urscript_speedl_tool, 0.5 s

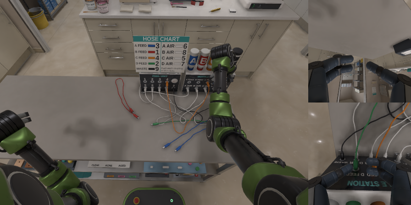R 372 640 589, 0 100 6, -99 0 -12, 27, tips 0 -23 130, 12 22 131, -12 22 131. L -583 556 304, -33 72 61, -91 -6 -41, 27, tips 0 22 129, 12 -21 131, -12 -22 131. Base. Head 0 54. Camera 1615, 0 82 58, 100 0 0

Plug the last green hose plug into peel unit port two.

speedl(in_tool([0.051, 0.148, -0.009, -0.04, -0.02, -0.63]), a=5) # right
rq_move(203) # right
set_thumb([0.000, 0.000, 0.000]) # right
set_index([0.000, -0.003, 0.001]) # right
set_middle([0.000, 0.000, 0.000]) # right
speedl(in_tool([0.000, 0.001, 0.000, 0.00, 0.00, 0.00]), a=5) # left
rq_move(201) # left
set_thumb([0.000, 0.000, 0.000]) # left
set_index([0.000, 0.000, 0.000]) # left
set_middle([0.000, 0.000, 0.000]) # left
set_base([0.000, 0.000, 0.000])
set_head([0.00, 0.00])
